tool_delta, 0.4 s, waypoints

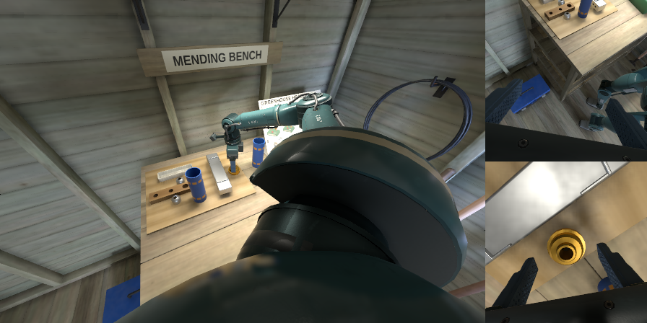R -42 507 565, 0 100 0, -1 0 100, 79. L -425 231 -102, 23 73 65, 93 2 -36, 110. Base. Head -57 41. Camera 576, 0 66 75, 100 0 0

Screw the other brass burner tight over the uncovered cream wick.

R500500538500500500500 L500500500
